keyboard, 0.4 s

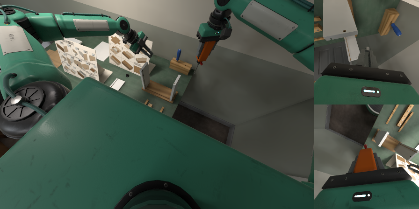R 224 353 439, 0 100 -1, -99 0 -16, 42. L -45 470 572, 66 75 -4, 51 -41 76, 13. Base. Head 28 65. Camera 774, 0 91 42, 100 0 0

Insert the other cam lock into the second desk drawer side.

R> x10 L> a35 w3 i24 e29 l5 x5
